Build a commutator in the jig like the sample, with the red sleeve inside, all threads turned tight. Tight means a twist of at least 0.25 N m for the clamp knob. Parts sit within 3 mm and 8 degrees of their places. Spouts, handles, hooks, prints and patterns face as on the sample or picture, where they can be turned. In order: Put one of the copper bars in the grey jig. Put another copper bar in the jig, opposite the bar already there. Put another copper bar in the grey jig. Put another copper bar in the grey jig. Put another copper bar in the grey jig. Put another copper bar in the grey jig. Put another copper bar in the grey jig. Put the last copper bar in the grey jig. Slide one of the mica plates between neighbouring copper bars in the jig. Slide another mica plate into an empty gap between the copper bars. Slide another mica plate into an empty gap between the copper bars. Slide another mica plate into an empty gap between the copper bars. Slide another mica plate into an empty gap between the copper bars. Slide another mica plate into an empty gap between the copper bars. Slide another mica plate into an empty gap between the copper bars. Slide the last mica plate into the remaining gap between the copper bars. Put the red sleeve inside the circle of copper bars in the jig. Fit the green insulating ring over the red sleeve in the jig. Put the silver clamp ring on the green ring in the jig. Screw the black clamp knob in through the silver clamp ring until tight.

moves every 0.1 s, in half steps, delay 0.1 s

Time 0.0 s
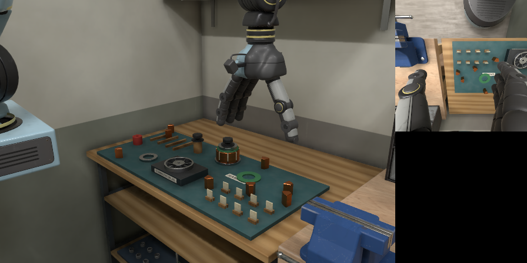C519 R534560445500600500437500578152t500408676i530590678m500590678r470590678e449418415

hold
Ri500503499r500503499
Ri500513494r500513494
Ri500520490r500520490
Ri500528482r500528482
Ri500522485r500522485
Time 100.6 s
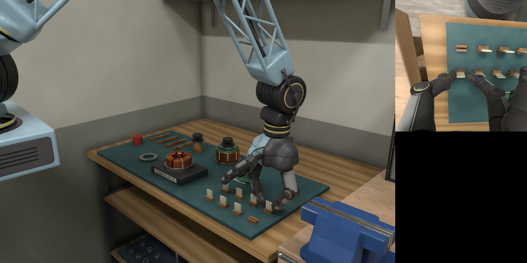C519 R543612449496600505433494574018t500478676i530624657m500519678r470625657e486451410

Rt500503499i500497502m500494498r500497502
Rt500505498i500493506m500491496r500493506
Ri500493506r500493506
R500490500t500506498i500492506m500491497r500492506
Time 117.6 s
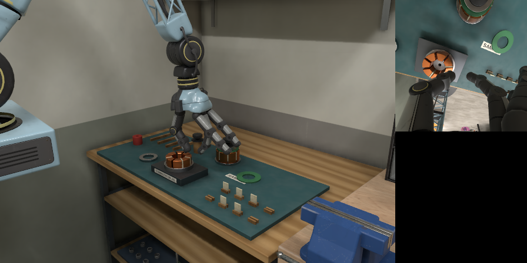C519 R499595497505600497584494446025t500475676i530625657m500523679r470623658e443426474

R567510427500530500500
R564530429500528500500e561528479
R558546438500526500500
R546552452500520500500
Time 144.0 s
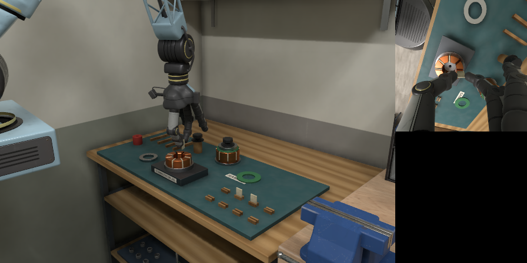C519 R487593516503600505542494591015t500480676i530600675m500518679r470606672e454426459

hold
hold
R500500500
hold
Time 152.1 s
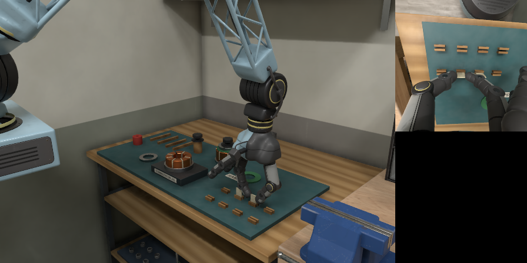C519 R535612458496600504433494574017t500479676i530625657m500519679r470624657e485450411

Rm500491496
R500490500t500506498i500492506m500491497r500492506
R500474500i500492506r500492506
R490452510500494500500i500492506r500492506
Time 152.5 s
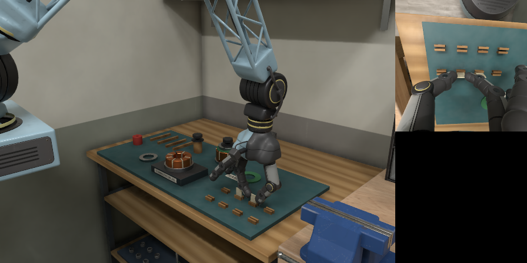C519 R535610458496600504433494574015t500479676i530617663m500518678r470616664e484448411

R474436530500480500500i500492505r500492505
R455428555500466500500i500492505r500492505
R441424574500454500500i500492505r500492505
R431434585500448500500i500492505r500492505
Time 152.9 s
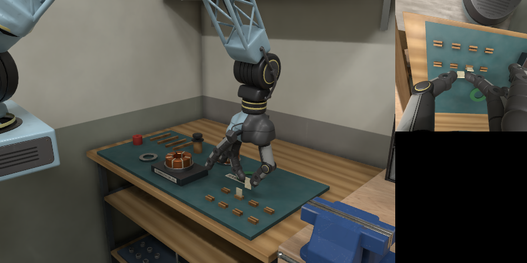C519 R529598466496600504421494562015t500479676i530607670m500518678r470607670e476439412

R431448587500446500500i500492505r500492504
R429470586500444502500
R428486588502444502500
R428498588502446502500i500499500r500496502
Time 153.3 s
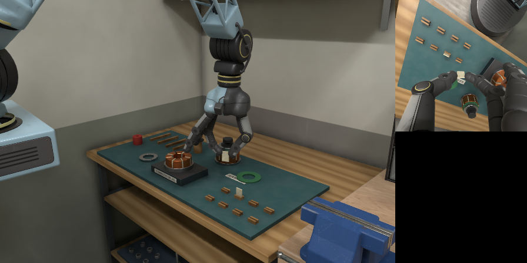C519 R514588483495600501404495527015t500479676i530599675m500518678r470598675e472435419

R428500588502446502500
R428500588500444500500
R431500587500444500500i500498501
R437510576502452500500e521520543
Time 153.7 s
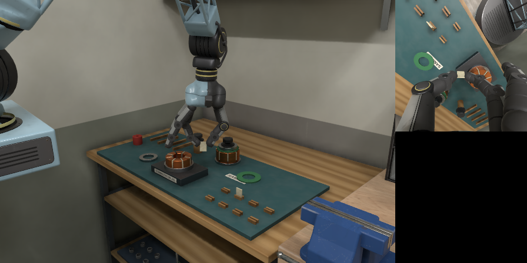C519 R500588501495600499401494488015t500479676i530598675m500518678r470595676e474436429

R452530558502464502500e529530538
R471534535502478502500e525528531
R487520516e513516517
R495504503500498498500e504504501
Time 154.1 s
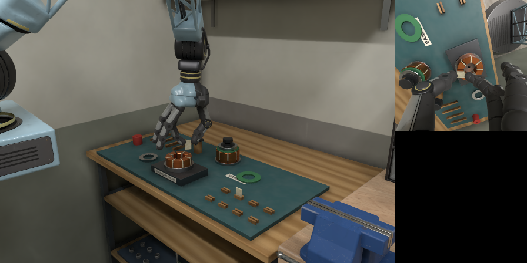C519 R491593511494600498406493466015t500479676i530596676m500518678r470595677e478441435

Re500500498
R500500498500500500500
hold
hold
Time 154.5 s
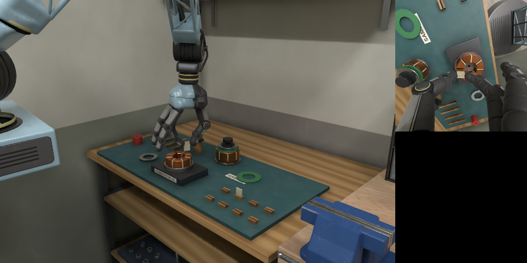C519 R491593511494600498406494465015t500479676i530596676m500518678r470595677e478441434

hold
hold
R500500500
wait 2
R500504500500502498500
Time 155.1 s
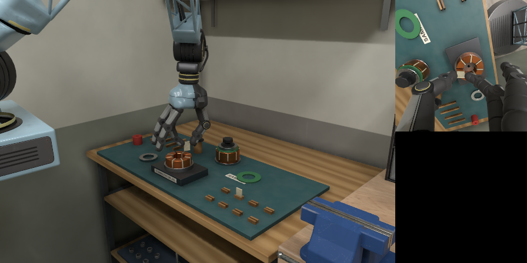C519 R491593511494600498406494466015t500479676i530596676m500518678r470595677e478441434

R500508498501504496500
R500510498
R500510498498502498500
R502512498
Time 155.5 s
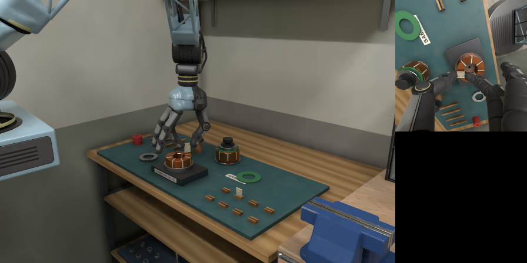C519 R491595511496600498406496467015t500479676i530596676m500518678r470595677e478440436

R500514500
R500516500
R500518500
R500518500
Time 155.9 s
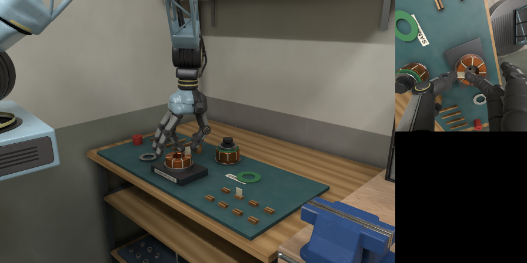C519 R491598511496600497405496468015t500479676i530596676m500518678r470595677e479442438

R500516500
R500514500
R500514500
R500512500
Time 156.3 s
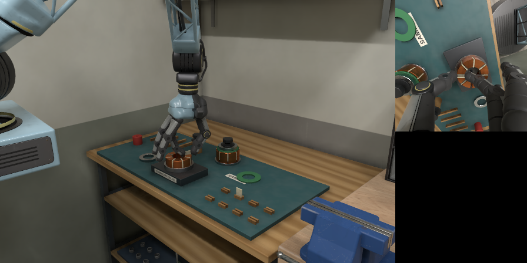C519 R491602511496600497405496468015t500479676i530596676m500518678r470595677e481444440

R500508500
hold
hold
hold
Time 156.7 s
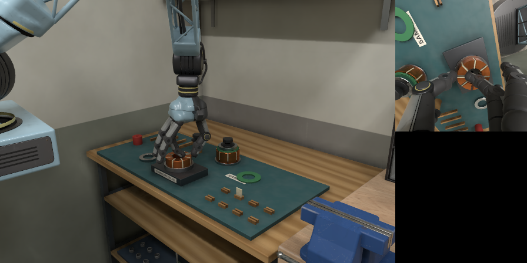C519 R491603511496600497405496468015t500479676i530596676m500518678r470595677e481444440

Rt500503499m500496499
Rt500501500m500499500
Rt500499500m500501500
hold
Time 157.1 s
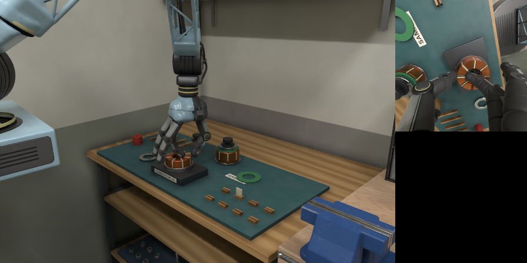C519 R491603511496600497405496468016t500479676i530596676m500519678r470595677e481444440

Rt500498500m500501500
hold
Rt500496500m500503500
Rt500497500
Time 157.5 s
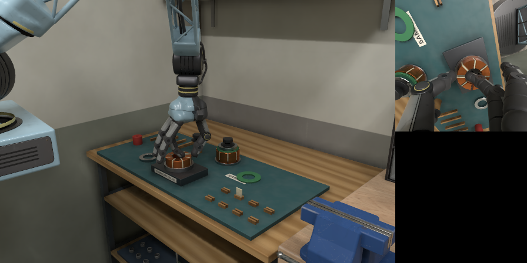C519 R491603511496600497405496468019t500477676i530596676m500520678r470595677e481444440

Rt500498500i500509495r500510495
Ri500517490r500517491
R500488500i500521487r500523486
R500468500i500516489r500519487
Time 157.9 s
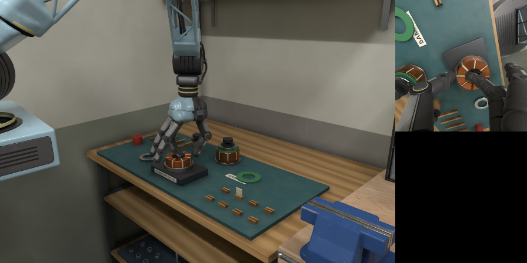C519 R491602511496600497405496468024t500475676i530610668m500522678r470610669e481444440

R500462500i500513490
Ri500509493r500508493
R510496490500508500500
R526500472500524500500
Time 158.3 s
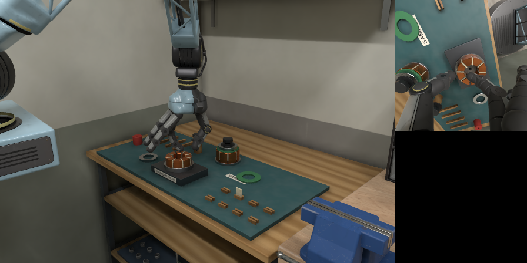C519 R492597510497600498405496469025t500475676i530624658m500523678r470623659e478441437

R543498447500542502500
R556500427502556502500r500501499
R566502419502562502500
R569500415500566500500
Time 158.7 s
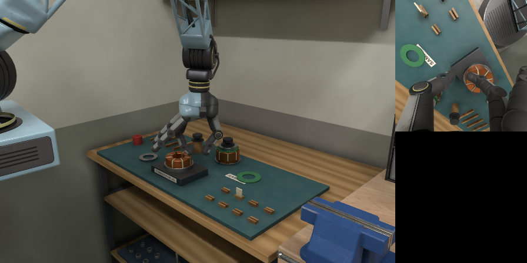C519 R502597497495600500400495505025t500475676i530624657m500523678r470624657e477439429

R569500415500566500500
R569500415500566500500
R567508415500564500500
R567522415500564500500
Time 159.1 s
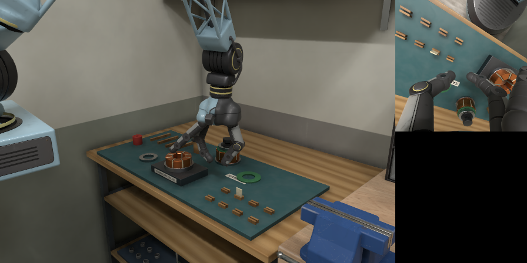C519 R515597482495600502410494544025t500475676i530624657m500523678r470624657e476438423

R558534428500558500500
R547538444500544500500
R527530466500526500500
R511516486500512498500
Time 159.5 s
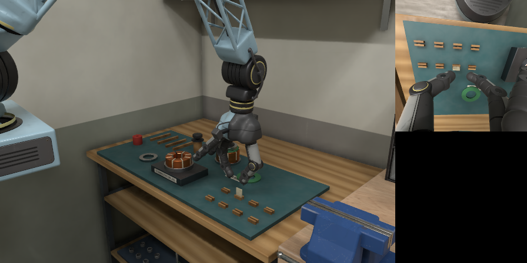C519 R526605468495600505434493574025t500475676i530624657m500523678r470624657e480443417

hold
hold
R500498500
hold
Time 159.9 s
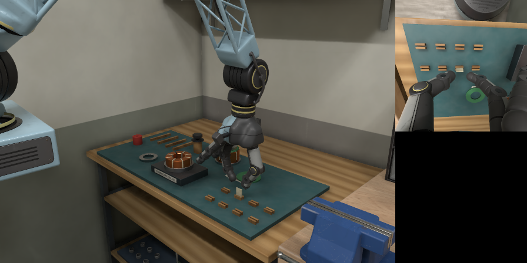C519 R526605468496600505435494575025t500475676i530624657m500523678r470624657e480443417

hold
hold
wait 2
R500510500500498500500
R500520498500496500500
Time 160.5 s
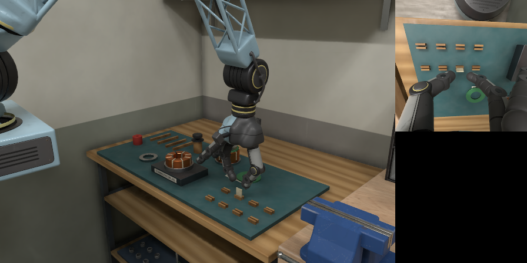C519 R526605468496600505434494575025t500475676i530624657m500523678r470624657e480443417

R500528498500496500500
R500526500500496500500
R498522500
R500516500
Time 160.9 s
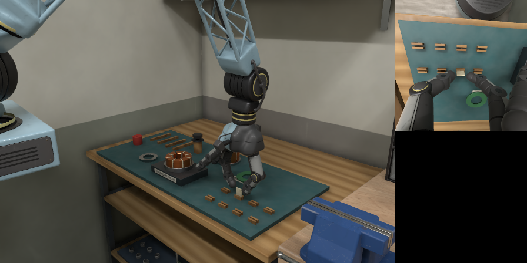C519 R527610468496600505432494573025t500475676i530624657m500523678r470624657e483446418

hold
hold
hold
hold
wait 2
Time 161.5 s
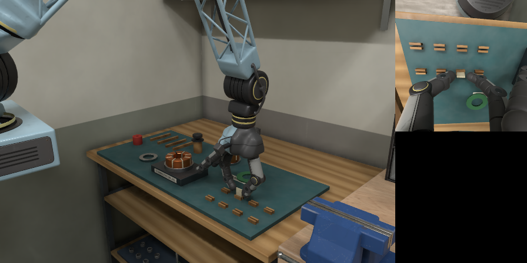C519 R527612468496600505432494573024t500475676i530624657m500523678r470624657e484447419

hold
Rt500504500m500496500
Rt500506500m500495500
Rm500495500
Rt500506500m500495500
Rt500502499m500497499
Rt500504498i500498502m500492497r500496504
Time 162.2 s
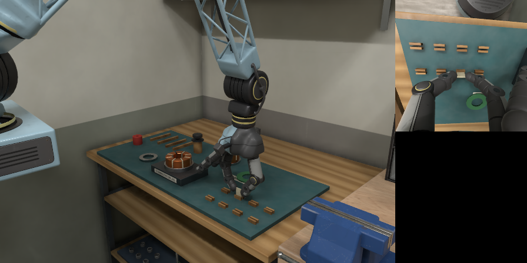C519 R527612468496600505432494573017t500479676i530624657m500519679r470624657e484447419

Rt500505497i500493506m500490495r500493506
Ri500491507m500491496r500493506
R500490500t500507498i500491507m500490497r500492506
R500474500i500492506r500492506
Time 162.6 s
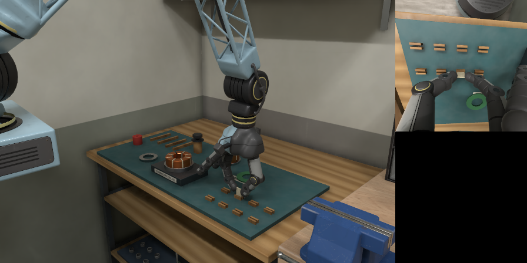C519 R527612468496600505432494573015t500479676i530617663m500518678r470618662e484446418

R490452510500502500500i500492505m500491497r500492506
R474436528500506500500i500492505m500490497r500492505
R454428550500512500500i500492505r500492505
R441426566500516500500i500492505r500492505
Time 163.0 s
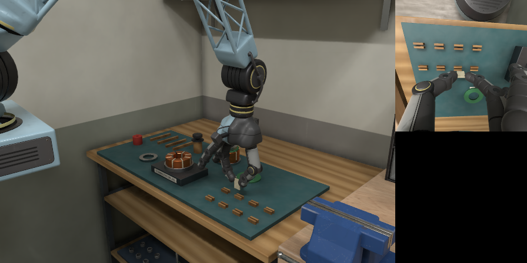C519 R524603470496600505434494575015t500480676i530608669m500518678r470610668e479441419

R431434575500518502500i500492505r500492505
R426450578500518502500
R426470578500518502500
R426488578500518502500
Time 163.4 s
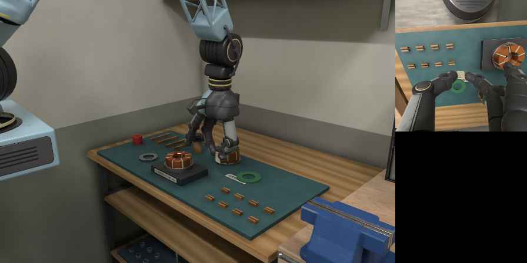C519 R509589486497600505444494583015t500480676i530600675m500518678r470600674e464428431

R428496578500518502500e478488555
R428500578500518500500
R429500576500518500500
R426500578502518500500
